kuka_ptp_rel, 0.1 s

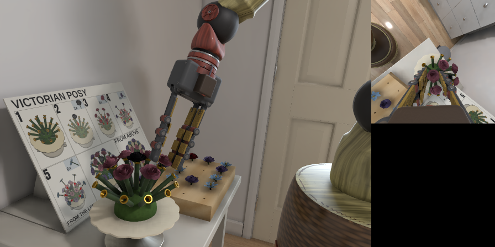R joints -3 -19 39 117 37 32 -157, 462 111 189, 26 33 -91, 71 58 41, 35. Torso joints 135. Base. Camera 368 641 390, 11 -96 -25, -99 -14 7

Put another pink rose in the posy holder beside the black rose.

PTP_REL {A1 -0.03, A2 0.06, A3 -0.08, A4 -0.03, A5 -0.16, A6 0.04, A7 0.21}
GRIP(44.9)
